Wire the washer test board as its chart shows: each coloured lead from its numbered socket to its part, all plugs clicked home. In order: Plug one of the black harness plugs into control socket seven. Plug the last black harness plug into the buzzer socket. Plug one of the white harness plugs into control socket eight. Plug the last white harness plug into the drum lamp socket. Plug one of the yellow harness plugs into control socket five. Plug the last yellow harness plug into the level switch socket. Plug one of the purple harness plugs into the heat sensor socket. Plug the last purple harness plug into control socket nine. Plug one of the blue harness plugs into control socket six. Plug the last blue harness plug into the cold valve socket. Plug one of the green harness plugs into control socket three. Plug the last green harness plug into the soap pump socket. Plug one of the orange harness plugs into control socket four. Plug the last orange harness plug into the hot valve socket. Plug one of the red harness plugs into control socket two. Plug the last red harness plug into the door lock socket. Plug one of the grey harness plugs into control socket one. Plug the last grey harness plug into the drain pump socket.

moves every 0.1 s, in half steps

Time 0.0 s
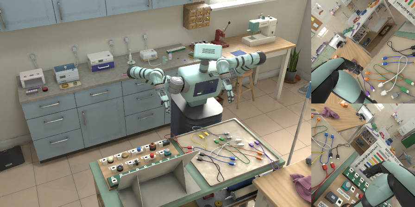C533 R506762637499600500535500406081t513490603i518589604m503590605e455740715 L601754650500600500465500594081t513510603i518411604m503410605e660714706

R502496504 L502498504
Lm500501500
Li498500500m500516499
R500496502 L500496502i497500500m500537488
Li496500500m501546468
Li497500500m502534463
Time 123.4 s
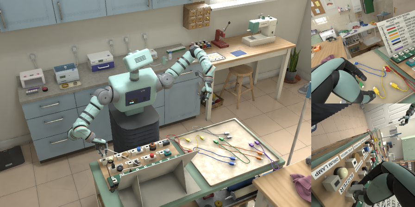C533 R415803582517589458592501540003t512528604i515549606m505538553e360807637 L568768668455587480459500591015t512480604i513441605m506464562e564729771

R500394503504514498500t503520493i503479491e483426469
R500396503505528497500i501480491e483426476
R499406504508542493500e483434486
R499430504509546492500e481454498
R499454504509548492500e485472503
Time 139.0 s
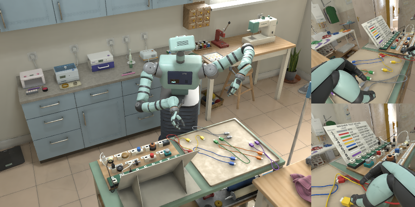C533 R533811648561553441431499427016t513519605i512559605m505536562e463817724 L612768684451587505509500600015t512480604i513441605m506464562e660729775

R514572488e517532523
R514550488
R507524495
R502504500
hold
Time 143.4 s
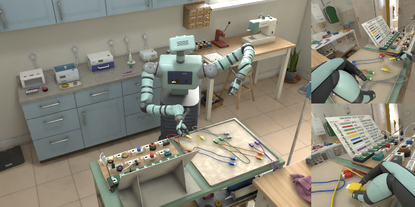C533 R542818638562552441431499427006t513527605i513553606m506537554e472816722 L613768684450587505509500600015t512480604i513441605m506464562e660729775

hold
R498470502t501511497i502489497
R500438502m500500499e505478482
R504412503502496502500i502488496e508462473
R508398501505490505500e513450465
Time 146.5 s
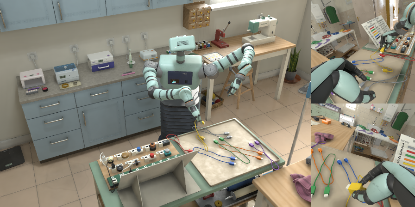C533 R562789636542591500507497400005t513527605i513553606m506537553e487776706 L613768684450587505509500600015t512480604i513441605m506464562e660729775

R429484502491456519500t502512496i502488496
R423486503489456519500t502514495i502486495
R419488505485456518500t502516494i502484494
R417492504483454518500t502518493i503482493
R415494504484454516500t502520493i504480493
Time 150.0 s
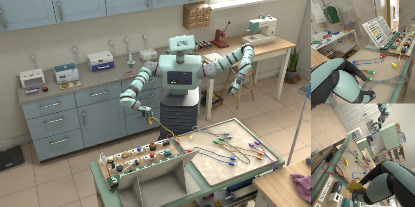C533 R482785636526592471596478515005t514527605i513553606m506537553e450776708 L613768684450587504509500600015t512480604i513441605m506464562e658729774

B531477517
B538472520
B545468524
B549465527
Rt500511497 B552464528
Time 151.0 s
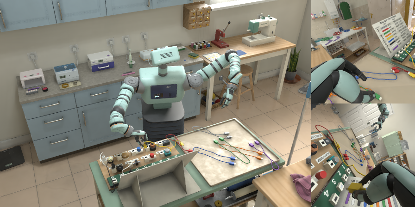C533 R476786577531592477592477533005t514527605i513553606m506537553e431776644 L595768648451587495490500599015t512480604i513441605m506464562e624729748

B534476518
B525481514
B517488509
B508495504
hold
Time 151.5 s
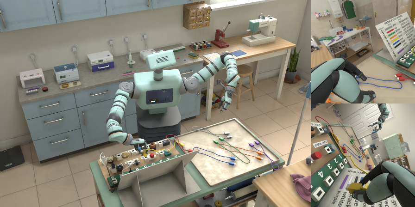C533 R476786562532592478590477537005t514527605i513553606m506537553e428776627 L591768639451587493485500599015t512480604i513441605m506464562e616729741

hold
hold
hold
hold
hold
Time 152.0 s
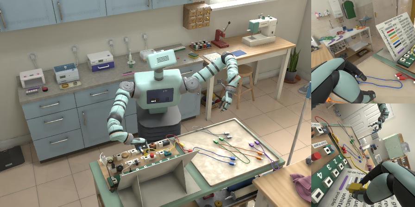C533 R477786563532592478590477537005t514527605i513553606m506537553e429776627 L592768640451587493485500599015t512480604i513441605m506464562e617729740

hold
hold
hold
hold
hold
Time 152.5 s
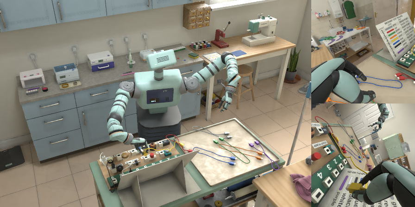C533 R477786563532592478590477537005t514527605i513553606m506537553e429776627 L592768640451587493485500599015t512480604i513441605m506464562e616729740

hold
hold
hold
R503520503
R507546505
R507568503500498500500
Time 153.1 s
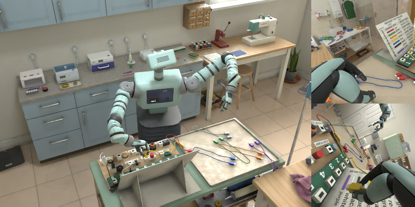C533 R478791563532592478590477537005t514527605i513553606m506537553e429779628 L592768640451587493485500599015t512480604i513441605m506464562e616729740

R504580502
R501574503
R498556504
R498528506
hold
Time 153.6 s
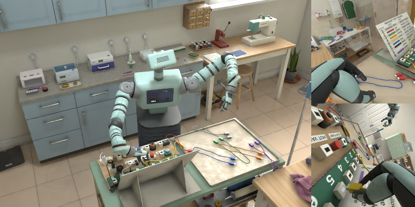C533 R479808563532592479590477538005t514527605i513552606m506537553e429789630 L592768640451587493485500599015t512480604i513441605m506464562e616729740

hold
hold
hold
hold
hold
Re494492498
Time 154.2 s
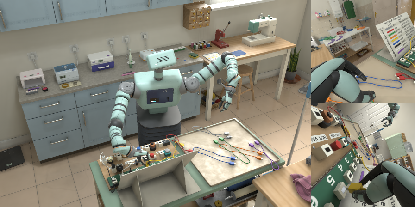C533 R479808563532592479590477538005t514527605i513552606m506537553e429789630 L592768640451587493485500599015t512480604i513441605m506464562e616729740

Re488486497
R498484504
R500458504500502500500
R508432512502506501500
R520410521506514502500
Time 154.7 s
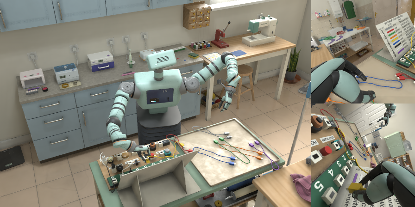C533 R480798565531593478591478534005t514527605i513552606m506537553e426785629 L592768640451587493485500599015t512480604i513441605m506464562e616729740

R534402533511522505500t500513496i502488496
R548404546517530507500t500515495i503486495
R558410554520536508500t500517494i503484494
R563412558521536506500t501519493i503482493
R567414559522536505500t502520492i502481492
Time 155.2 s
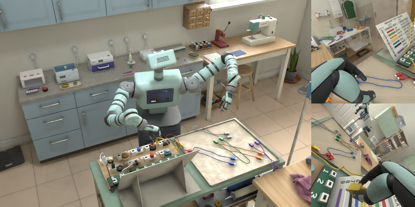C533 R495773578518597487598482501005t512528605i514552606m506537553e424774628 L592768640451587493485500599015t512480604i513441605m506464562e616729740

R567416559521534502500t503522491i503479491
R565416559520532499500
R563416558520532499500
R562416560520532499500
R564416561520532499500
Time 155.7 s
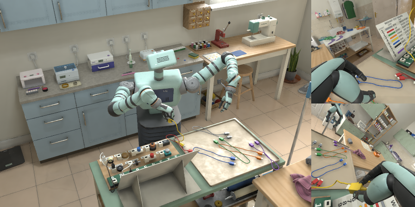C533 R513750594514599500594487467004t512528604i513552606m506537553e432756627 L592768640451587493485500599015t512480604i513441605m506464562e616729740

R563416558519530497500
R563416558517530494500
R562414560517530494500
R559416561517528494500
R560416559516530492500
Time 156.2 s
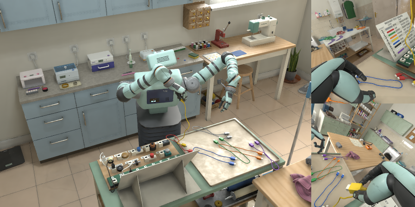C533 R530730609518598512582492443004t512528604i513552606m506537553e446734633 L592768640451587493485500599015t512480604i513441605m506464562e616729740

R560416559516530492500
R560416559515530491500t504522492
R561416562515530489500
R559418561513530488500
R559418561514530486500
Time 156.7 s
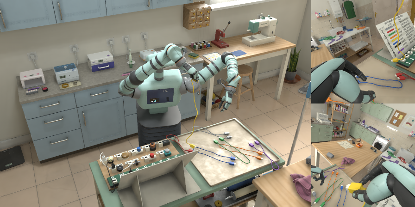C533 R548708625531593520561497421004t513528605i513552606m506537553e464715650 L592768640451587493485500599015t512480604i513441605m506464562e617729740

R559428561512530486500
R559450561512530486500
R548484547510524487500
R524520525504514491500e483502482
R504532506e468504463
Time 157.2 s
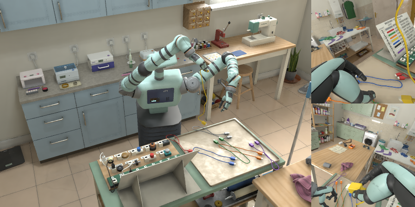C533 R563701639546587520541500409004t513528605i513552606m506537553e476709664 L593768640451587493485500599015t512480604i513441605m506464562e617729740

R494518500
R495502502
Rt502516494i502485495
Rt502511496i501490497
hold
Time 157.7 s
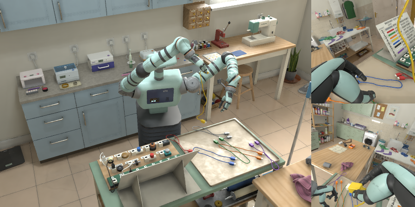C533 R563702639546587520541499409005t514528605i513553606m506537553e474710662 L592768640451587493485500599015t512480604i513441605m506464562e617729740

R494498500t501511497
R492498499i502489497
hold
R495498502
hold
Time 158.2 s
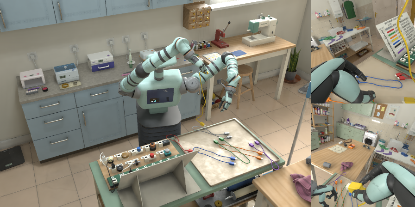C533 R562702638546587520541500409005t515528605i513553606m506537553e473710661 L592768640451587493485500599015t512480604i513441605m506464562e617729740

hold
hold
hold
hold
R497496503
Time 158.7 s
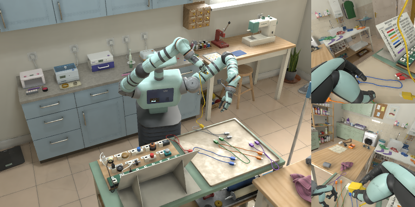C533 R562702638546587520541500409005t515528605i513553606m506537553e473710661 L592768640451587493485500599015t512480604i513441605m506464562e617729740

hold
hold
hold
R481514488496492505500
R466532473492482510500
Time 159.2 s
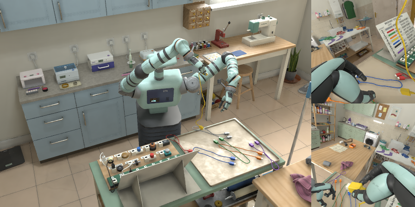C533 R560705636543588520545498411005t515528605i513553606m506537553e472710659 L592768640451587493485500599015t512480604i513441605m506464562e617729740

R449548460488474513500t500512496i502487496
R439560449486466514500t500514495i502485495
R434568445483464515500t500516494i502483494
R430572444481464514500t500517494i503481493
R430574444482466512500t501519493i504479492
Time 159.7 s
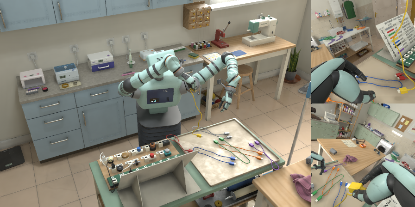C533 R543724621526595516571493430004t514528605i513553606m506537553e455723641 L592768640451587493485500599015t512480604i513441605m506464562e617729740

R430574444483466510500t501521492i504477491
R429574441481466510500
R427574440482468508500t502521492
R428574443483468506500t504521492
R428574443481468505500
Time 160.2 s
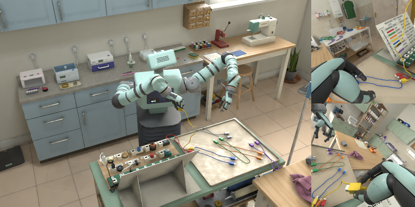C533 R524745604516599505589487457004t512529604i516553606m506537553e438743630 L592768640451587493485500599015t512480604i513441605m506464562e617729740

R428574443481468503500
R428572443481468503500
R428574443480468501500t505515495i500484494
R428574443481468499500t505510497i499489496
R426574442481468499500
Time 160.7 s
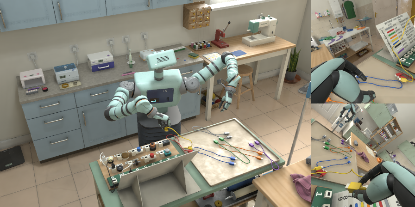C533 R506764588516598493597483485005t514528605i515553606m506537553e425764628 L592768640451587493485500599015t512480604i513441605m506464562e617729740

R428574443481468499500t503512496i500487496
R428576443480466496500t501514495i501486495
R428576443481466494500t500516494i502484494
R428576443481466494500t500517494i503482494
R431578446481468494500t500519493i503480493
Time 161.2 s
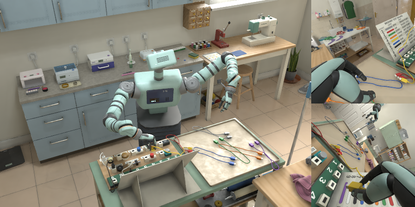C533 R485788570527595481595478524004t516528605i513553606m506537553e421779629 L592768640451587493485500599015t512480604i513441605m506464562e616729740

R445584456485474494500t500521492i504478492
R461584469489482495500i504478491
R478572485492490499500
R489552495496496500500
R496528500t499518493i501481492
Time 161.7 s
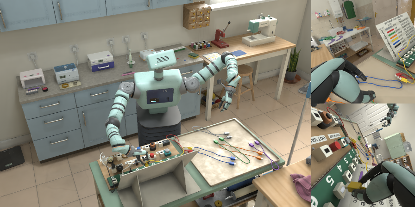C533 R478808563533592479590477537004t516528605i515553606m506537553e425786630 L592768640451587493485500599015t512480604i513441605m506464562e616729740

Rt499512496i500487495
Rt499510497i501489497
Ri502489497
hold
hold
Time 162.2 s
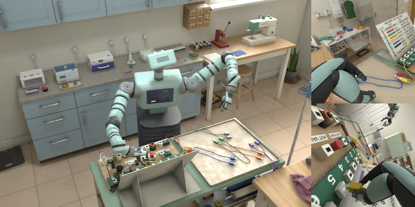C533 R478808563532592478590477537005t515528605i513553606m506537553e425787630 L592768640451587493485500599015t512480604i513441605m506464562e616729740

R500496504
hold
hold
R499496502
hold
R498496504
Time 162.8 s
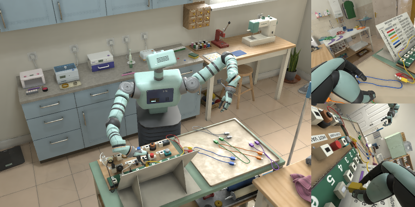C533 R478808563532592478590477537005t515528605i513553606m506537553e425786630 L592768640451587493485500599015t512480604i513441605m506464562e616729740

R498500504498492499500t499509497
R499506502492480499500i501490497
R502508501492480499500t499508498
R501506503496490500500t500508498i501491497m500500501
R498502504
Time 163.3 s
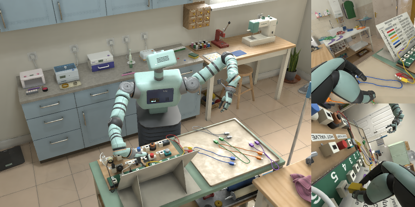C533 R479810563535591478585479548006t514527605i513553606m506537553e429785629 L592768640451587493485500599015t512480604i513441605m506464562e616729740

R495500502i501492498
R494498500499500502500m500500501
R496496498498500504500
R502496501496498509500t500507498m500500501
R509498506492498519500
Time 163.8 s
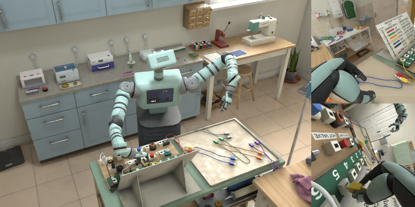C533 R479810562530592477586485549005t514527605i513553606m506537554e430783628 L592768640451587493485500599015t512480604i513441605m506464562e616729740

R509498506490498520500
R506498502493498512500m500500501
R503498503494500504500
R500500506490500498500
R494500510483500493500
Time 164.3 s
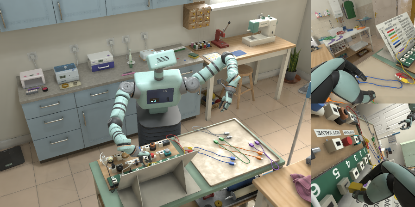C533 R480810563524592468586495551006t513527605i513553606m506537555e428785629 L592768640451587493485500599015t512480604i513441605m506464562e617729740

R490502513480500490500t501508498
R492504514480500490500t501509497i501490497
R493506512482500491500t502511497i502489497m500500499
R494506509488500493500t502512497i502487496m500500498
R496504505494500498500t502512496i502486495
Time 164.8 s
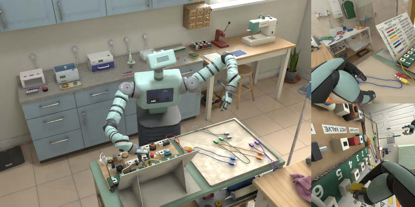C533 R479811565530584454586497551005t512528605i513553606m506537554e419795634 L592768640451587493485500599015t512480604i513441605m506464562e617729740

Rt503513496i503485495
hold
Rm500501499
R496502498505502498500t504519494i503481493
R495502496516506493500t505520493i503479492
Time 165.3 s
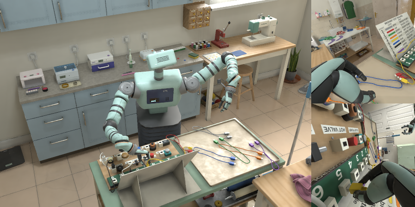C533 R479811565531584456586494550005t512528604i514553606m506538553e419795634 L592768640451587493485500599015t512480604i513441605m506464562e617729740

R494500493523508490500
R494500493527510492500
R495500496519508497500t502519492
R498502499504504506500
R501502503494500510500
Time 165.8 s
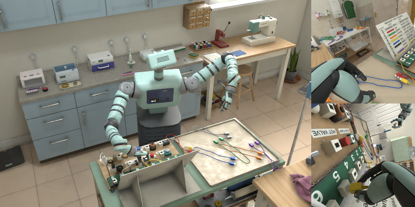C533 R479811564530589466589486543003t510530604i517553606m506538553e422792632 L592768640451587493485500599015t512480604i513441605m506464562e617729740

R503504503488500513500
R501504507484500507500
R496506509484500496500
R492506510489500489500
R491508507494500489500
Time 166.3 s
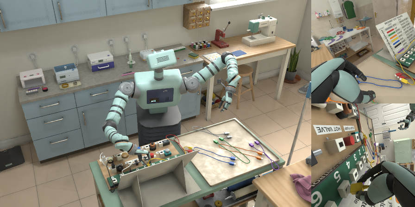C533 R479811566531584456589490544002t507531603i518553606m506538553e418796635 L592768640451587493485500599015t512480604i513441605m506464562e617729740

R490508503499500491500
R492506499507500494500
R493508497
R496508498
R498506499501500503500
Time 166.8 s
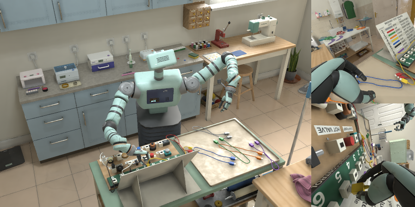C533 R479812566534584458589486544001t506532603i518553606m506538552e418797635 L592768640451587493485500599015t512480604i513441605m506464562e617729740

hold
hold
hold
R496500498t508515495i499480492
R496496500t508514496i498481493
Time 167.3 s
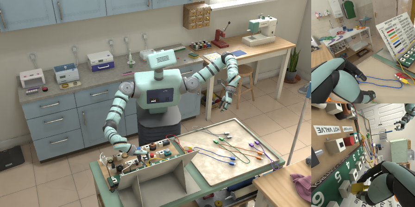C533 R479811565534584458589486544002t506531603i517553606m506538552e418797635 L592768640451587493485500599015t512480604i513441605m506464562e617729740

R497490501t508513496i498482493
R497486501t507513496i499483494
R497484501t506510497i502488496
R498484504t504507499i501491498
Rm500499501
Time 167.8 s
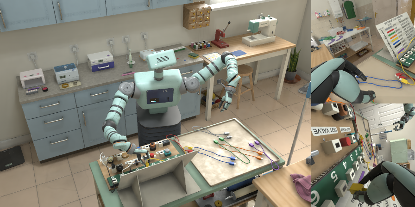C533 R479808565533584458589487544006t511527605i513553606m506538552e418795635 L592768640451587493485500599015t512480604i513441605m506464562e616729740

Rt502508498i501492498m500499502
hold
hold
hold
hold
R499496497513498501500t500509497i501490497m500500501
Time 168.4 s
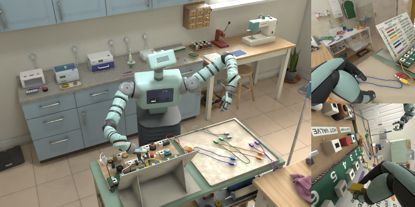C533 R479809565533584458589487544005t511527605i513553606m506537554e418795635 L592768640451587493485500599015t512480604i513441605m506464562e616729740

R500496494524498503500t501511496i502488496m499500500
R501498492530498506500m500500499
R500500494529498503500t502512497
R501498498516500502500t502513496m500501499
Rt502512497
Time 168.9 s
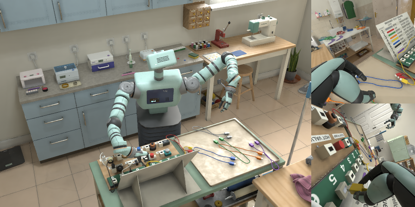C533 R479809564532593479588479542005t510527604i514553606m506537554e427785629 L592768640451587493485500599015t512480604i513441605m506464562e616729740

hold
Rm500500499
hold
hold
R497500503502510494500t502511497i501490497
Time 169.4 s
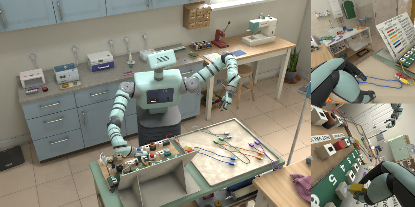C533 R479809564531593479589479541005t510527605i514553606m506538552e427785629 L592768640451587493485500599015t512480604i513441605m506464562e616729740

R496504505504520491500t502510497i501491497
R496506505502514494500t502509498m500500501
R497506503
R497502501i501491498
R496498498t501509498i500492498m500500501
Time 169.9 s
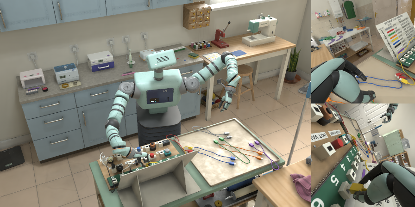C533 R479811564533592478591476533006t510527605i513553606m506538553e423790631 L592768640451587493485500599015t512480604i513441605m506464562e616729740

R496498498499500502500t501508498
R497498501498500506500m500499501
R501496503493498512500
R507496503490498520500
R509498504492498519500
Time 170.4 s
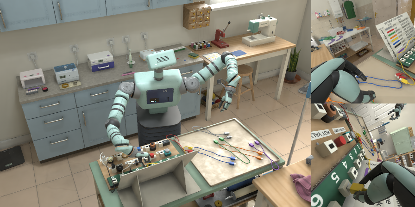C533 R479811563522594473593487535005t510527605i513553606m506537554e424788631 L592768640451587493485500599015t512480604i513441605m506464562e616729740

R506498502494498509500
R501500503491500501500
R497500507487500495500
R493500512482500491500i502491498m500500501
R493502512480500490500
